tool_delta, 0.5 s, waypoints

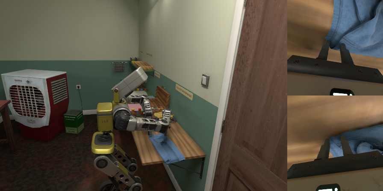R 208 804 1387, -8 99 -7, 26 -5 -96, 31. L 76 802 1355, 10 100 -3, 26 -5 -96, 31. Base. Camera 1570, 1 31 95, 100 -3 0

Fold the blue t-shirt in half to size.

R500500509500500500500 L500500506500500498500 B500500500
